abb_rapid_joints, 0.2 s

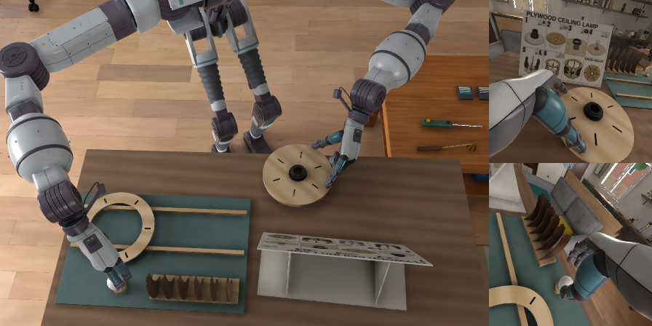R joints 107 84 -80 89 94 -48 -10, 725 -644 138, 4 -2 -100, 98 21 3, 60, tips 22 18 153, 34 98 154, 9 99 155. L joints 93 57 -79 121 57 -36 72, 654 35 84, -13 -63 -77, -98 21 -1, 85, tips 21 13 152, 22 -129 152, 8 -54 93. Torso joints 395. Base. Camera 1276 -447 1394, -48 17 -86, 40 91 -4
T_ROB_R: MoveAbsJ [106.8,83.9,-79.6,88.5,93.5,-48.3,-10.3], vmax, fine, tool0;
T_ROB_R: g_MoveTo 60.5;
T_ROB_R: Set_thumb [21.9,17.7,153.1];
T_ROB_R: Set_index [33.9,98.5,154.2];
T_ROB_R: Set_middle [8.6,98.8,154.7];
T_ROB_L: MoveAbsJ [93.1,56.8,-78.6,120.9,57.2,-36.1,71.8], vmax, fine, tool0;
T_ROB_L: g_MoveTo 84.6;
T_ROB_L: Set_thumb [21.2,13.4,151.9];
T_ROB_L: Set_index [22.1,-129.2,152.5];
T_ROB_L: Set_middle [8.1,-53.9,93.0];
Set_torso [395.4];
Set_base [0.0,0.0,0.0];

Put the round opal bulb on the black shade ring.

T_ROB_R: MoveAbsJ [109.0,81.7,-82.2,82.9,97.0,-49.9,-14.0], vmax, fine, tool0;
T_ROB_R: Set_thumb [21.7,17.9,153.1];
T_ROB_R: Set_index [33.8,98.7,154.2];
T_ROB_R: Set_middle [8.6,99.5,154.6];
T_ROB_L: MoveAbsJ [93.2,56.9,-78.5,121.1,57.3,-36.2,71.8], vmax, fine, tool0;
T_ROB_L: g_MoveTo 84.5;
T_ROB_L: Set_thumb [21.4,13.5,152.1];
T_ROB_L: Set_index [22.0,-129.2,152.5];
T_ROB_L: Set_middle [8.1,-53.9,92.9];
Set_torso [394.0];
Set_base [0.1,0.1,0.0];
